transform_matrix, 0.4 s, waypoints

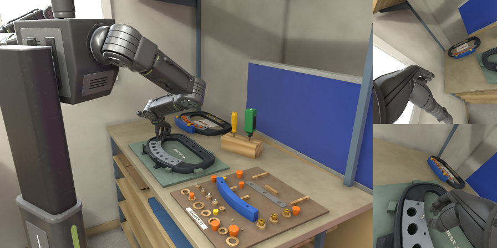R 495 16 81, -2 15 -99, 100 1 -2, 14, tips 12 26 104, 20 53 105, 6 53 105, -8 34 55, -18 33 50. L 383 402 489, 0 0 -100, -100 0 0, 81, tips 13 10 103, 18 -89 104, 3 -90 105, -11 -90 102, -24 -88 86. Base. Camera -530 -805 609, 79 52 -33, 54 -84 -2
right matrix: -0.012 1.000 -0.019 0.495 0.988 0.015 0.154 0.016 0.154 -0.017 -0.988 0.081; gripper: 0.014; thumb: 0.012 0.026 0.104; index: 0.020 0.053 0.105; middle: 0.006 0.053 0.105; ring: -0.008 0.034 0.055; little: -0.018 0.033 0.050
left matrix: 0.001 -1.000 0.005 0.383 -1.000 -0.001 -0.003 0.402 0.003 -0.005 -1.000 0.489; gripper: 0.081; thumb: 0.013 0.010 0.103; index: 0.018 -0.089 0.104; middle: 0.003 -0.090 0.105; ring: -0.011 -0.090 0.102; little: -0.024 -0.088 0.086
base: 0.000 0.000 0.000

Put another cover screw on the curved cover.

right matrix: -0.425 0.905 -0.010 0.445 0.905 0.425 0.032 -0.068 0.033 0.004 -0.999 0.097; gripper: 0.013; index: 0.020 0.054 0.105; middle: 0.006 0.053 0.106; little: -0.017 0.033 0.049
left matrix: 0.000 -1.000 0.005 0.383 -1.000 0.000 -0.003 0.401 0.003 -0.005 -1.000 0.489
